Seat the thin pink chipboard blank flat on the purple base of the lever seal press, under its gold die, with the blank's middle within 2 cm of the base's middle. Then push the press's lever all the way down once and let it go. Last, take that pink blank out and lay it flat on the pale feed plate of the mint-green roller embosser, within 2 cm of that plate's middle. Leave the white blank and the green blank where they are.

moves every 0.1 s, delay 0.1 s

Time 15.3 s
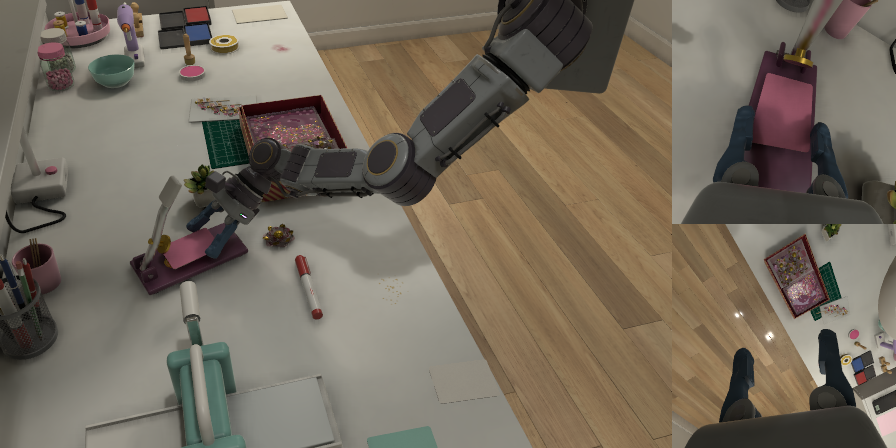C541 R513574549485597483401484497072e574530582 L441687451434561456445500583062e523634435

hold
hold
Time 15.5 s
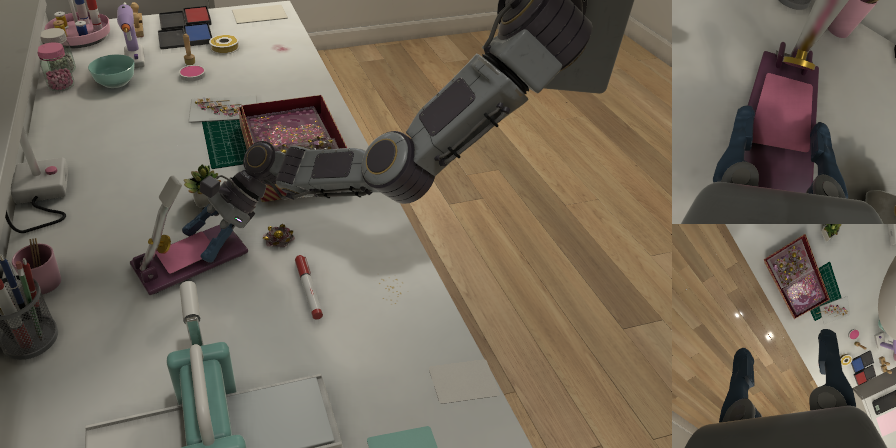C541 R513574549485597483401484497072e574530582 L440688451435563457444500583062e523634435

hold
hold
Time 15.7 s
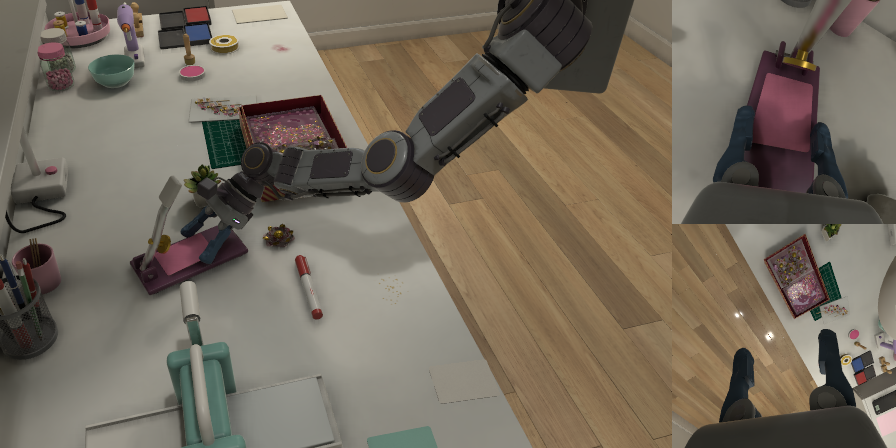C541 R513574549485597483401484497072e574530582 L439688450435563457445500583062e523634435

L500500500500500500510
hold
hold
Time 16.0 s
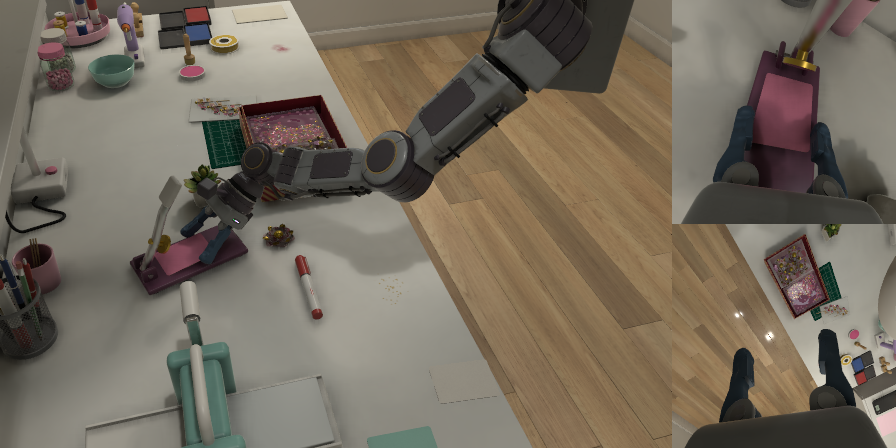C541 R513574549485597483401484497072e574530582 L439688450435563457445500583062e523634435

hold
L501498500
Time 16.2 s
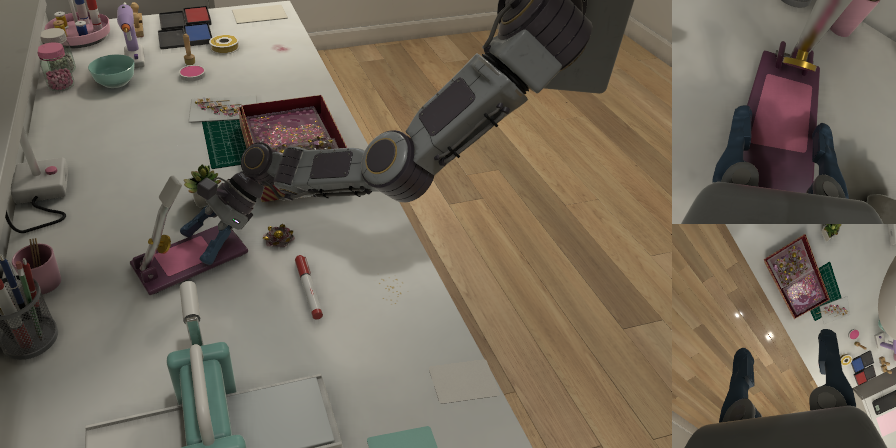C541 R513574549485597483401484497072e574530582 L439688450435563457445500583071e523634435

L503492501
L505485503
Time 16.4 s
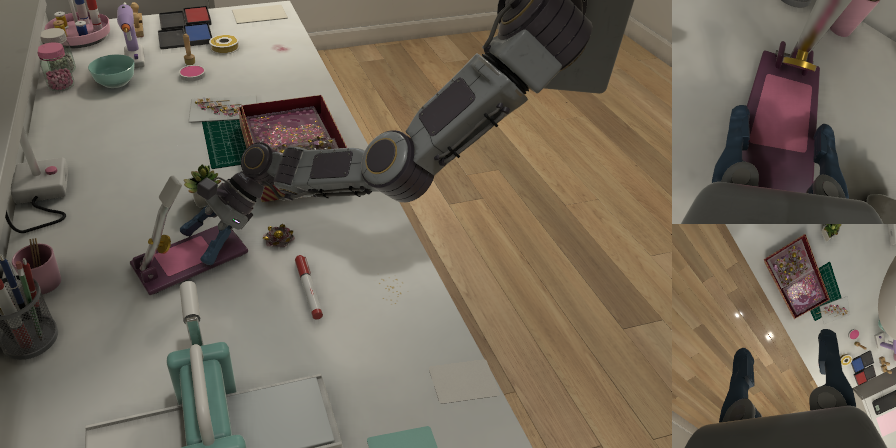C541 R513574549485597483401485497072e574530582 L439688450435563457445500583072e523634435

L507476505499500501500
L509469507499500502500
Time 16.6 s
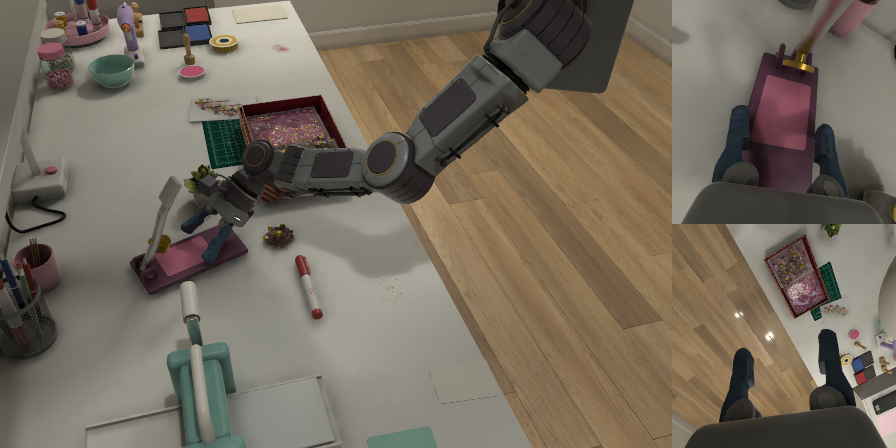C541 R513574549485597483401485497072e574530582 L440686451435563457445500583072e523633434

L512462509498500503500
L515458511498500503500
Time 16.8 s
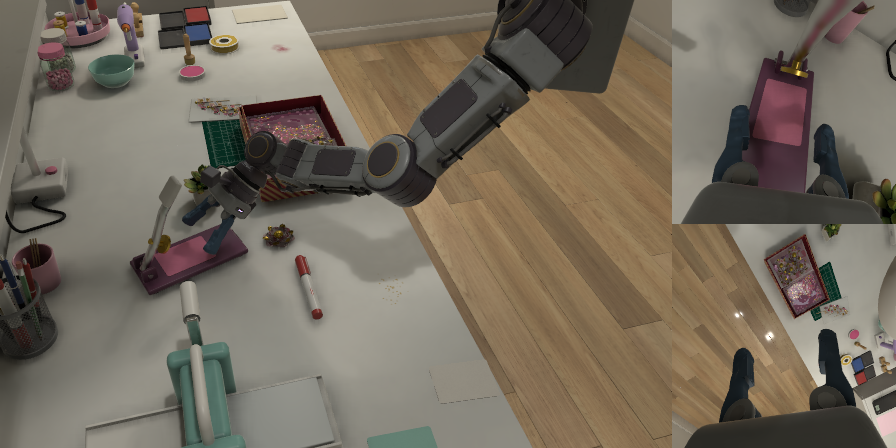C541 R513574549485597483401485497072e574530582 L441682452435562457445500583072e523633431

L514462510498499503500
L512470507498499502500
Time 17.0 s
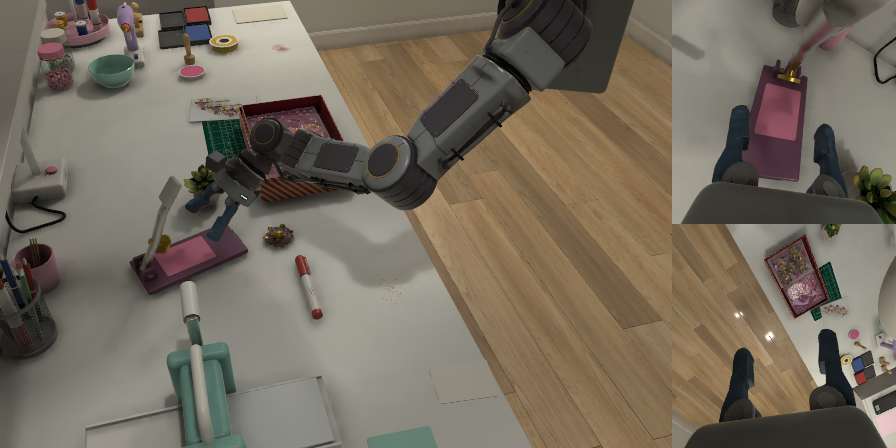C541 R513574549485597483401485497072e574530582 L444673454433560456445499583072e522630427

L507482504
hold
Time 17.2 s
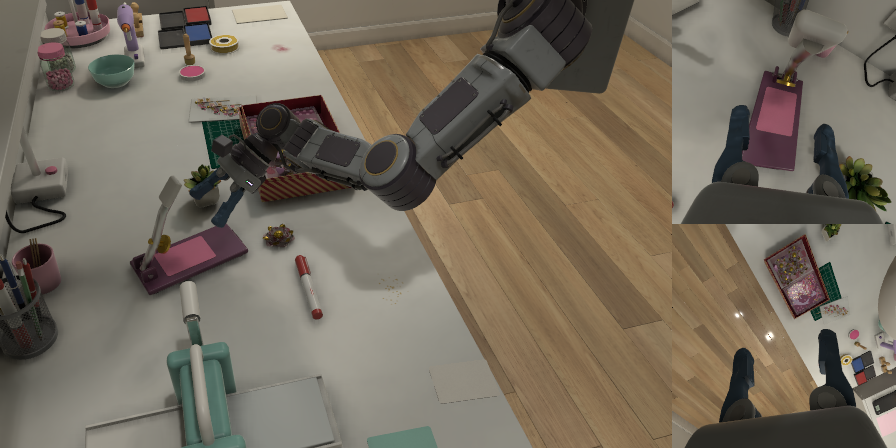C541 R513574549485597483401485497072e574530582 L445669455433559456445499583072e522629426

hold
hold
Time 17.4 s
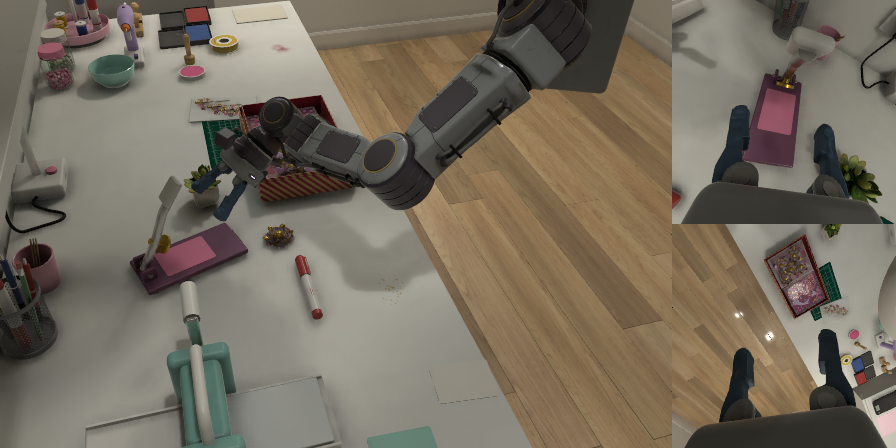C541 R513574549485597483401485497072e574530582 L446667455433559455444500583072e521628425

hold
L499491500500500500460
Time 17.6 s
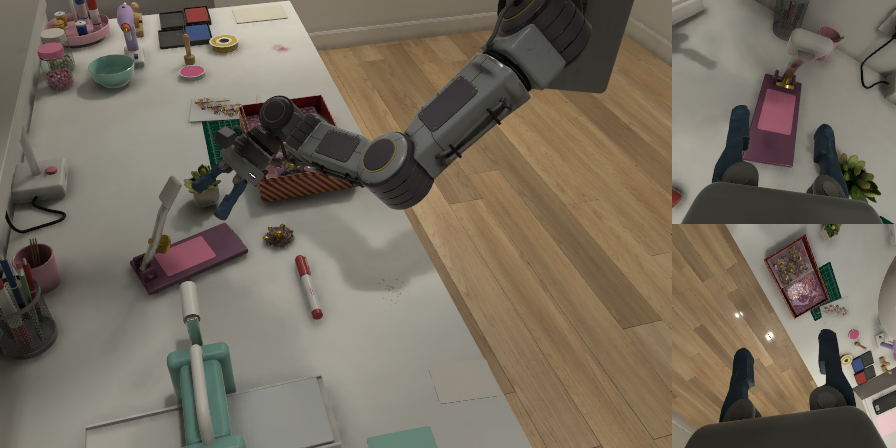C541 R513574549485597483401485497072e574530582 L446667455433559455444500583072e521628425

L498480499500500499460
L497464497501500499460
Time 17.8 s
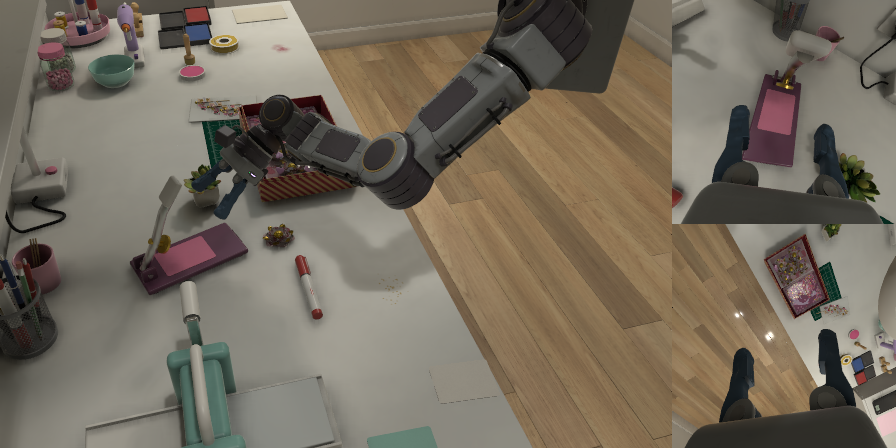C541 R513574549485597483401485497072e574530582 L446666455433559455444500583071e521628425

L495453496501500498460
L491448492501500498460
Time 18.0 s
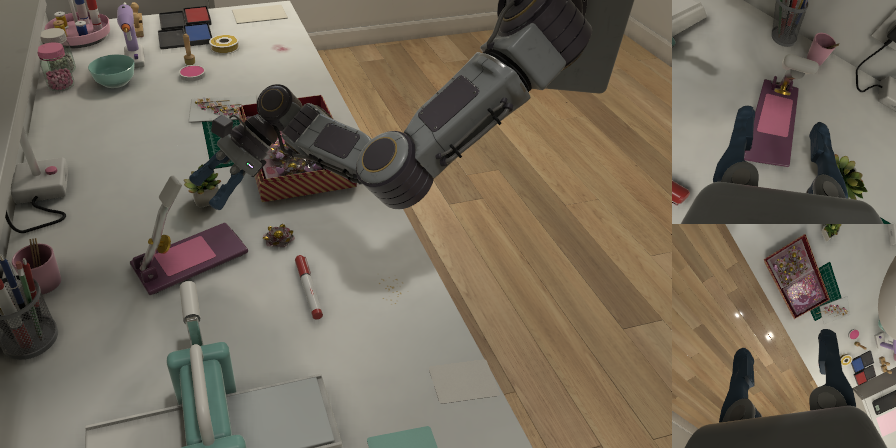C541 R513574549485597483401484497072e574530582 L446660455433559455444500583057e521627424

L485450489501499498460
L477461484501499499460
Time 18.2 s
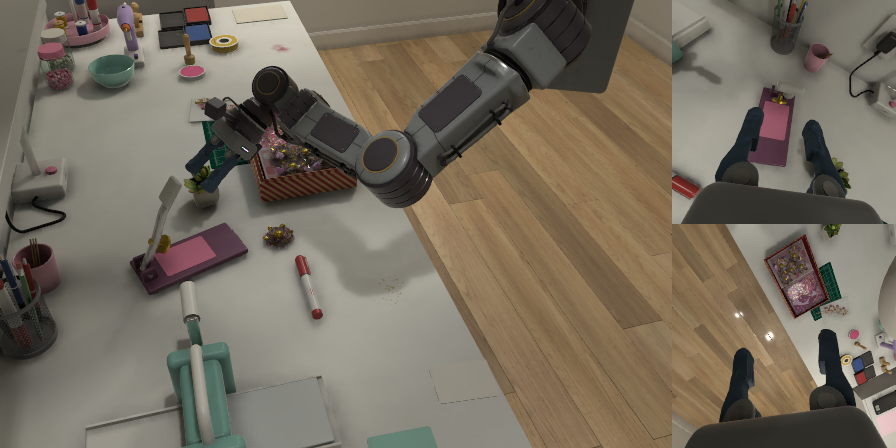C541 R513574549485597483401484497072e574530582 L444650453434561456444500583035e520626423

L470476479500499499465
L466496476500500500500
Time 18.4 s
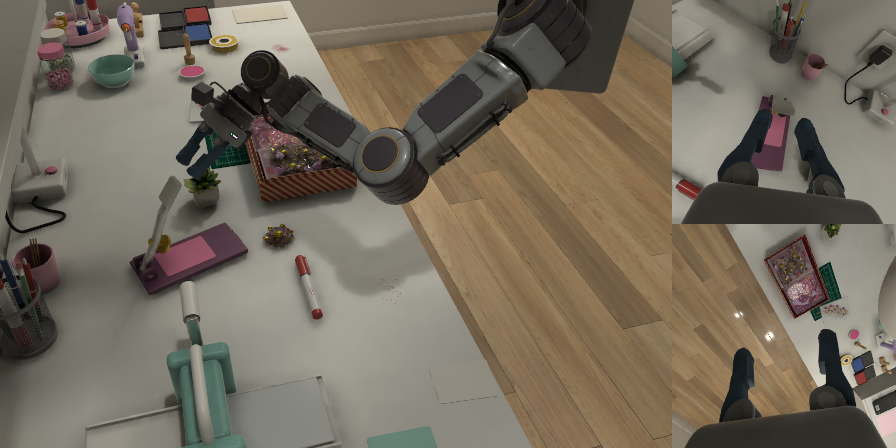C541 R513574549485597483401484497072e574530582 L441646451435562456444500583022e519625424

L466512476
L472521480
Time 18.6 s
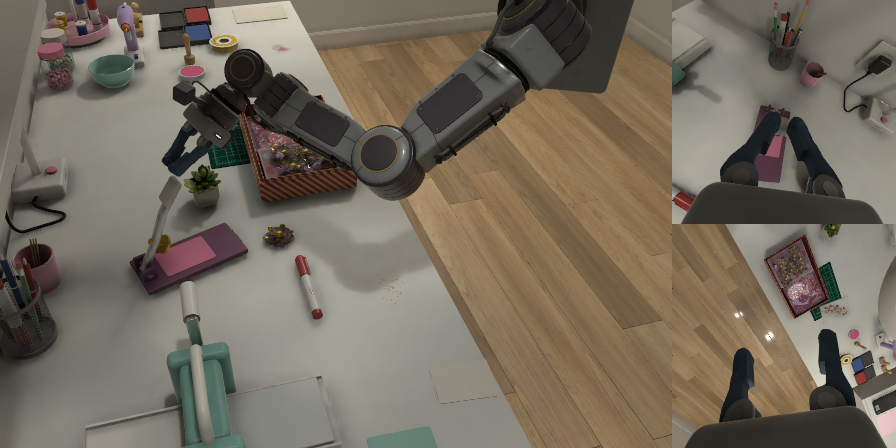C541 R513574549485597483401484497072e574530582 L434646446435562456444500583000e518626427

L481523487
L495521497
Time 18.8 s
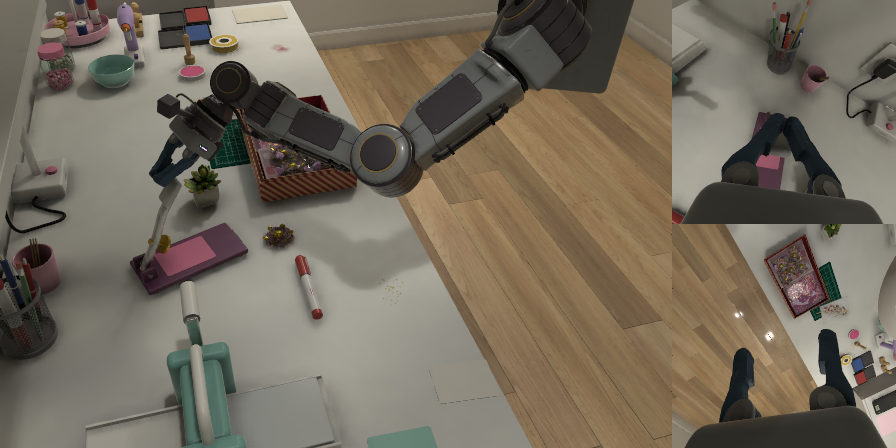C541 R513574549485597483401484497072e574530582 L430649444435562456444500583000e518626429

L509519507
L523521516
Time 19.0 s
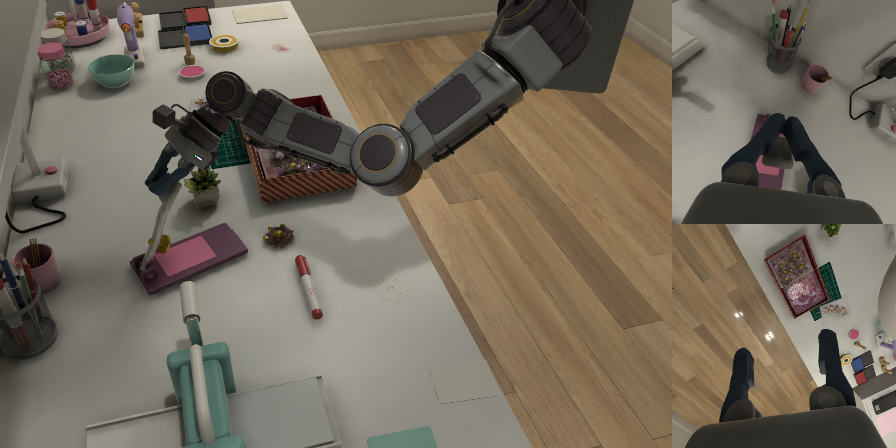C541 R513574549485597483401484497072e574530582 L430652444435562456444500583000e518626429

L531525521
L534531523
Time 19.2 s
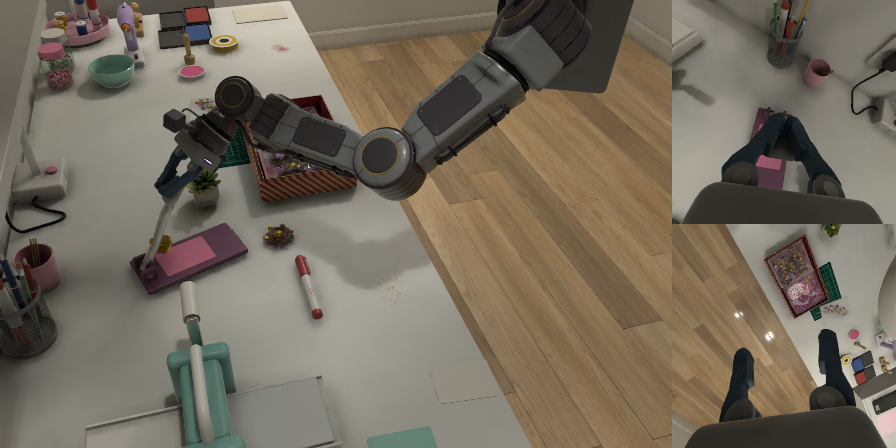C541 R513574549485597483401485497072e574530582 L435656447434561456444500583000e520628427

L533536522
L529538520
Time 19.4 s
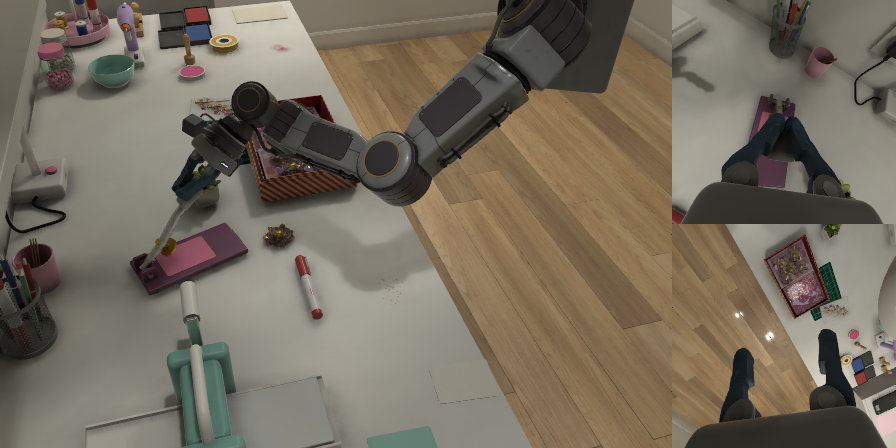C541 R513574549485597483401485497072e574530582 L439659450434561456444500583000e521629427

L524538516
L518533513
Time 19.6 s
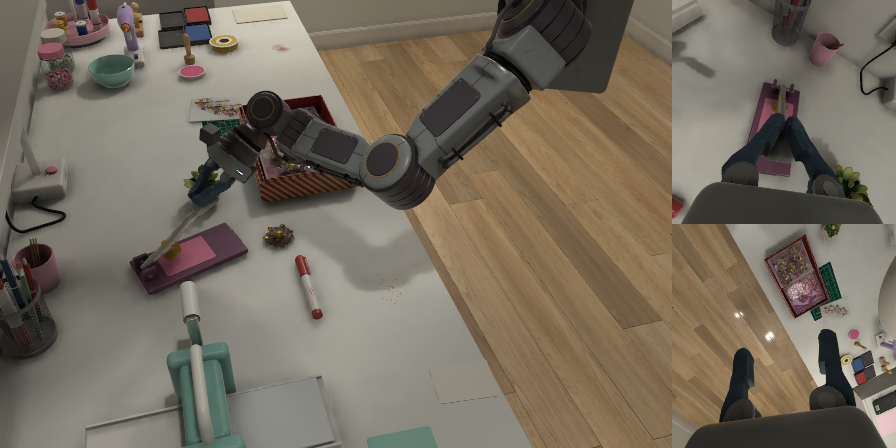C541 R513574549485597483401485497072e574530582 L443665453434561456444500583000e522630427

L514528509e503504503
L510523506
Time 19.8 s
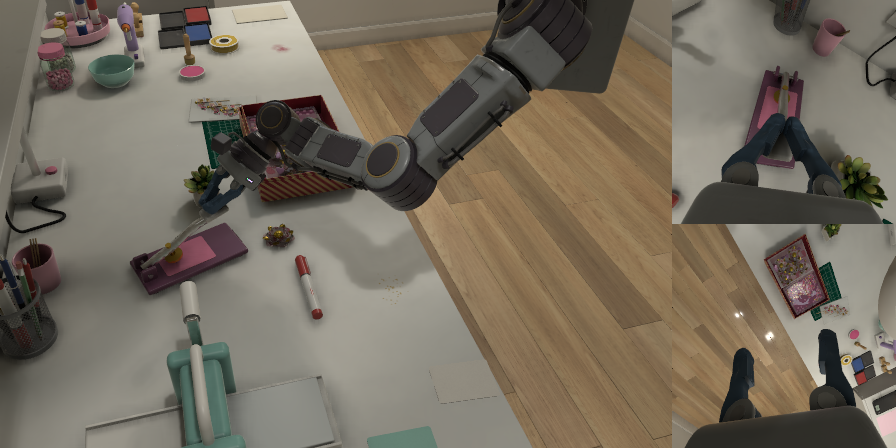C541 R513574549485598483401485497072e574530582 L447672455434561456444500583000e523631428

L507520504
L505517503
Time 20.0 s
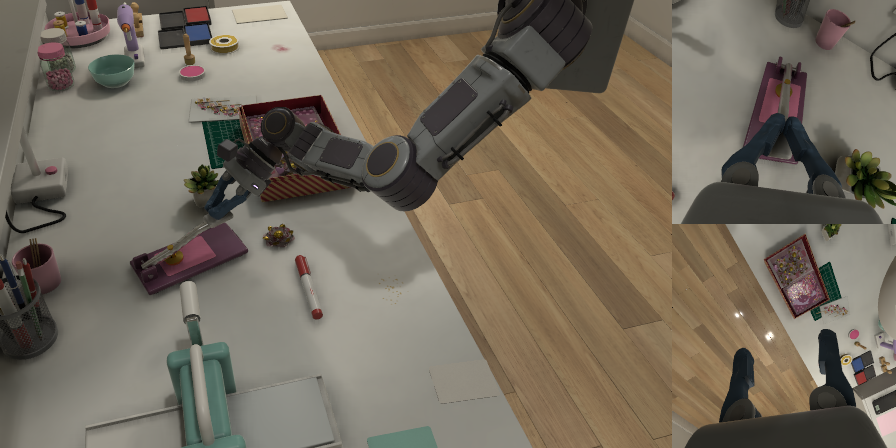C541 R513574549485597483401485497072e574529582 L448674456434561456444500583000e523631428

L504515503
L503513503
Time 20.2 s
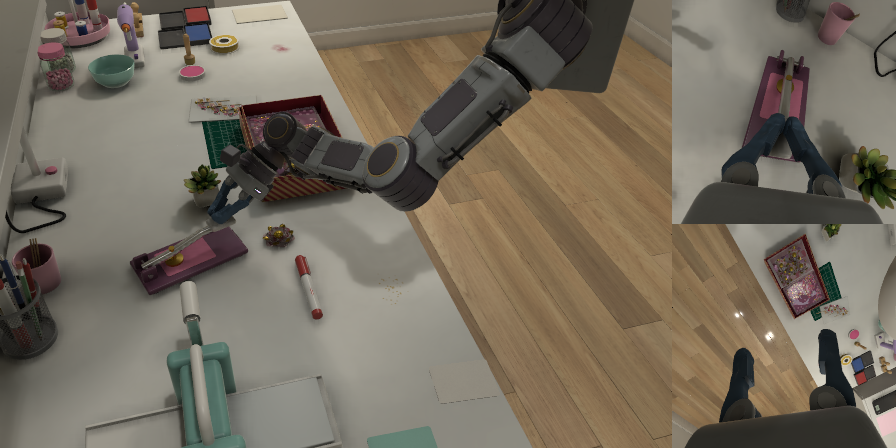C541 R513574549485597483401484497072e574529582 L448677456434561456444500583000e523632429

L503512502
L503512502
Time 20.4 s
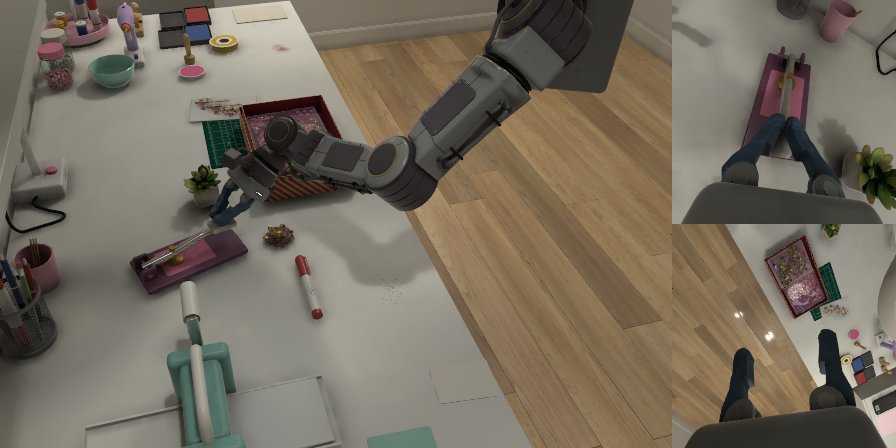C541 R513574549485597483401484497072e574529582 L449679456434561456444500583000e523632430

L503511502
L502510502
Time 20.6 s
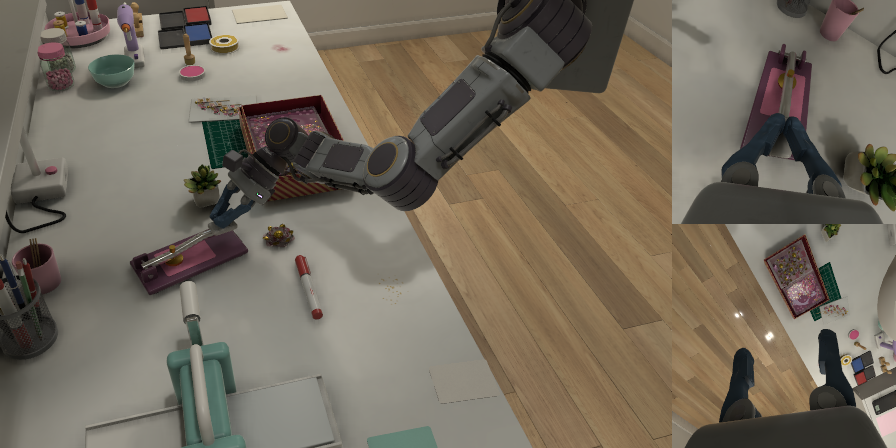C541 R513574549485597483401484497072e574529582 L449679457434561456444500583000e523632430

L502509502
L502508502
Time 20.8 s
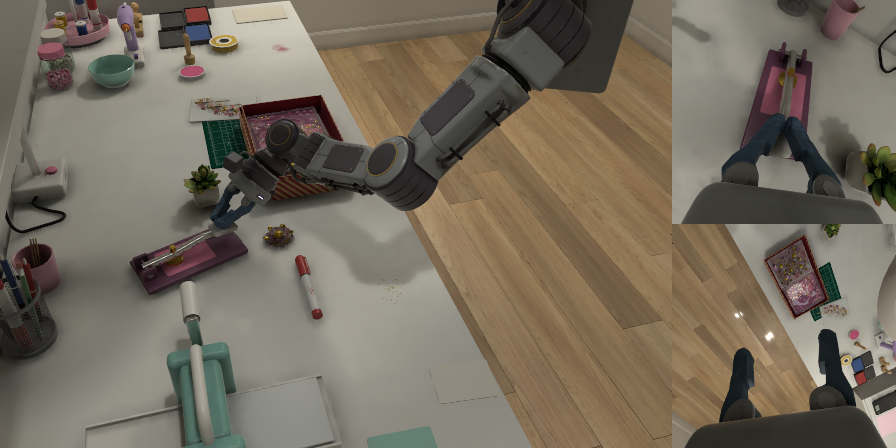C541 R513574549485597483401484497072e574529583 L449680457434561455444500583000e524633430

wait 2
L500498500
L498488499
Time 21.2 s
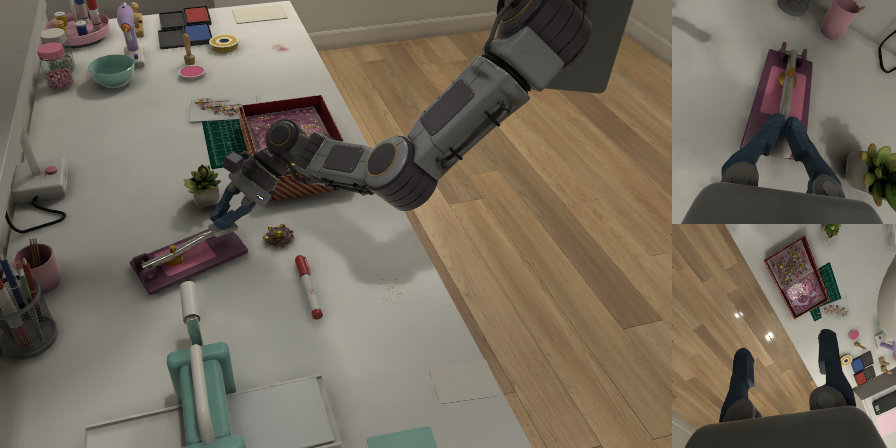C541 R513574549485597483401484497072e574529583 L449680457434561455444500583000e523633430

L494472496
L490460494
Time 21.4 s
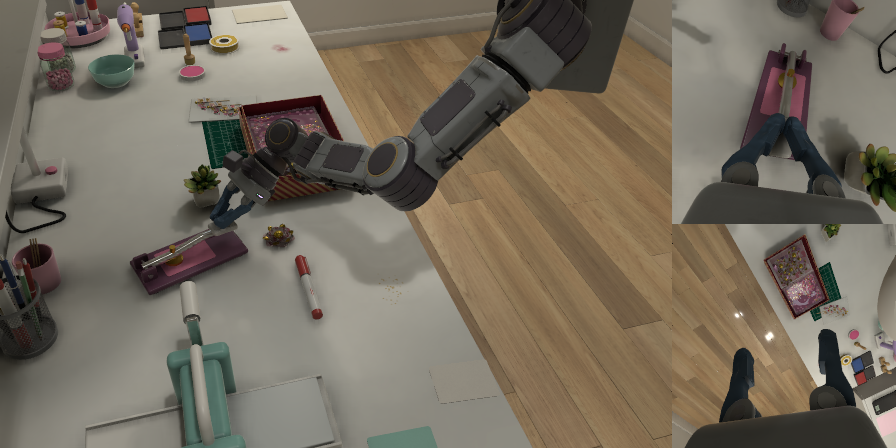C541 R513574549485597483401484497072e574530582 L448678456435561456444500583000e523632429

L485450490
L481445487
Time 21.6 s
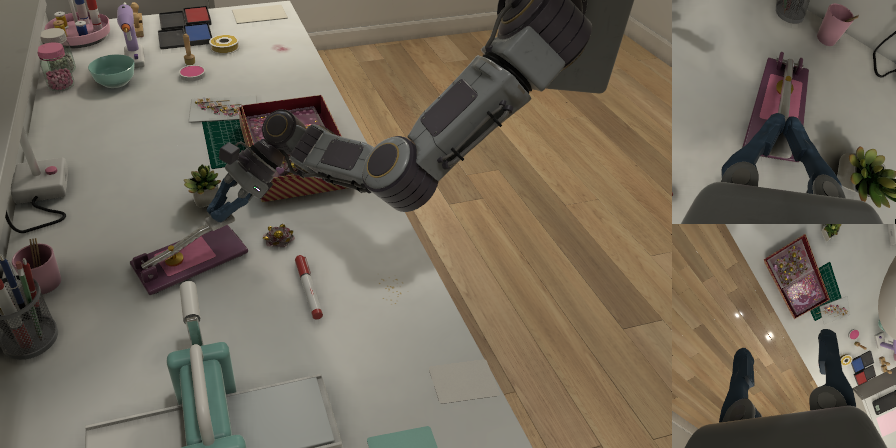C541 R513574549485597483401485498072e574530582 L448674456435562456444500583000e523631428

L479445485
L480447486
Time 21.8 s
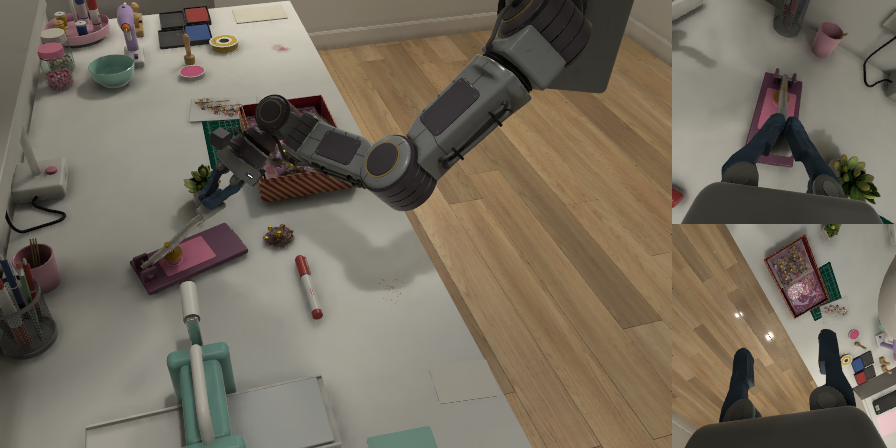C541 R513574549485597483401484498072e574530582 L445665454435562456444500583000e522629426

L484454489
L491463493
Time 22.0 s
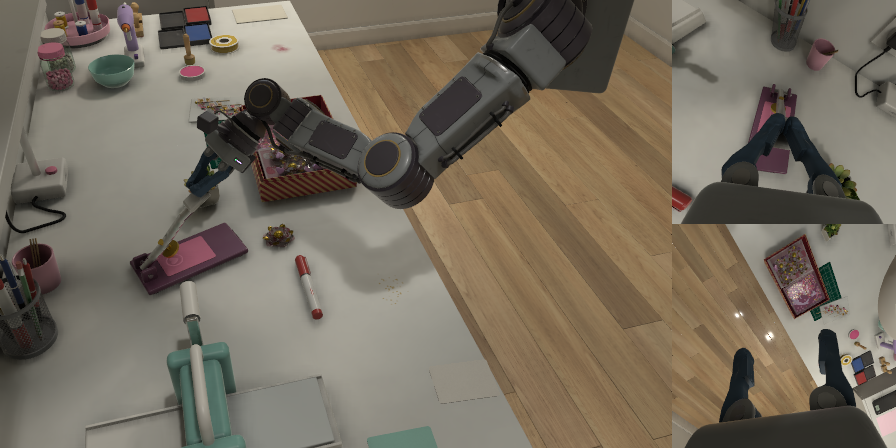C541 R513574549485597483401484497072e574530582 L441657452435562456444500583000e521628425

L502479501499500501500
L512495508498500502500
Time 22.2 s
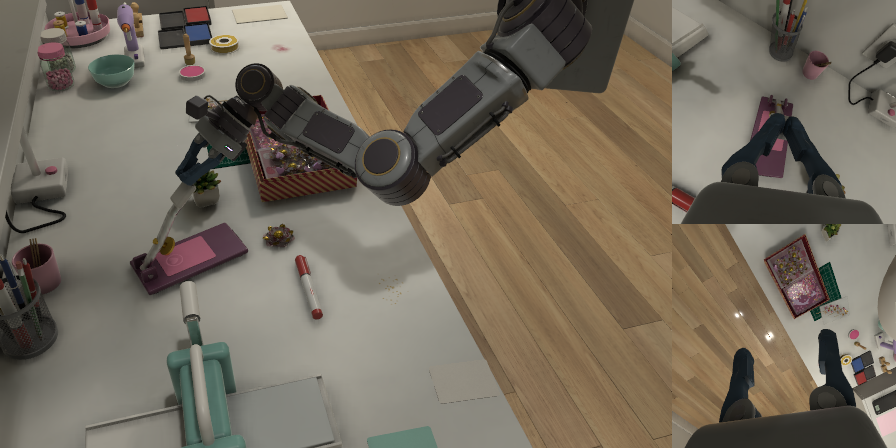C541 R513574549485597483401484497072e574529582 L439649450435562456444500583000e519626425

L518516512498499503500
L519533513498499504500
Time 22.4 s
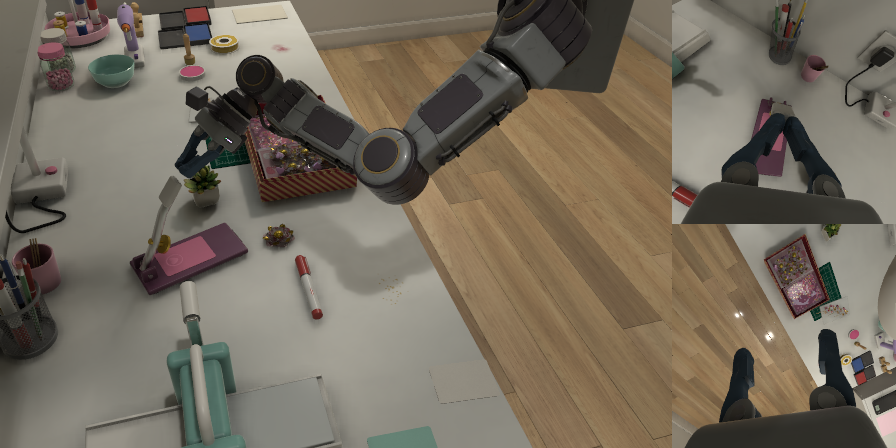C541 R513574549485597483401484497072e574529582 L441648452434560456444500583000e519625424

L514550509498499503500
L507561504498500503500
